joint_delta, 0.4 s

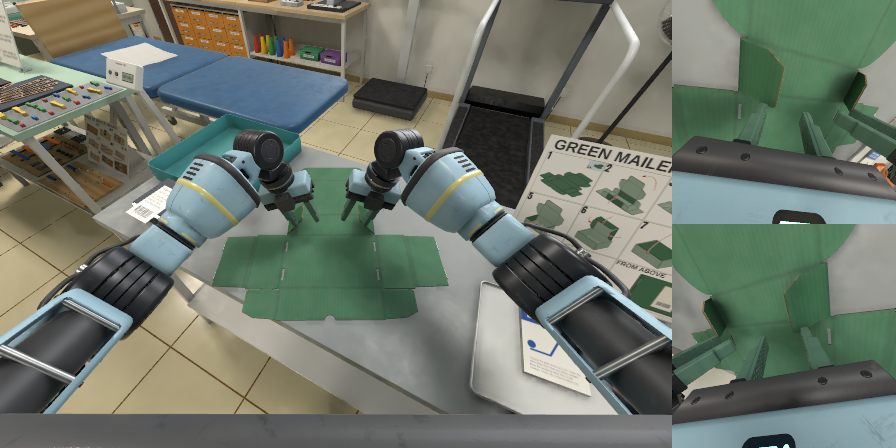R joints 83 9 -51 59 63 -87 38, 613 -47 71, 1 34 -94, -1 -94 -34, 46. L joints 79 11 -44 63 58 -92 35, 610 76 71, 1 -34 -94, 0 -94 34, 46. Torso joints 444. Base. Head 0 49. Camera 170 0 555, 66 0 -75, 0 -100 0

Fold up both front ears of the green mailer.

R419637455806474411659529 L394624481792472403628529 B500500500 E499500
